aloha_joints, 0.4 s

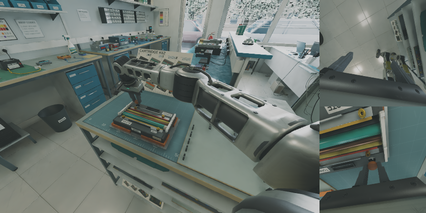R joints 88 6 -87 38 72 -88 -98, 637 -141 86, 16 -20 -97, 77 64 0, 26. L joints 2 112 10 113 115 -92 25, 334 390 221, 0 0 -100, 0 -100 0, 110. Torso joints 421. Base. Head -25 37. Camera 119 -37 428, 72 -34 -60, -42 -91 0
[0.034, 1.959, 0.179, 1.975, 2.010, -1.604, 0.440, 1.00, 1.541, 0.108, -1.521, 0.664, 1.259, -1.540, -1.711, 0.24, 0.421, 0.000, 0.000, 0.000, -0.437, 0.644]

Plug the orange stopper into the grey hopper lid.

[0.033, 1.959, 0.179, 1.975, 2.010, -1.604, 0.440, 1.00, 1.509, 0.105, -1.525, 0.657, 1.244, -1.511, -1.706, 0.01, 0.421, 0.000, 0.000, 0.000, -0.437, 0.644]
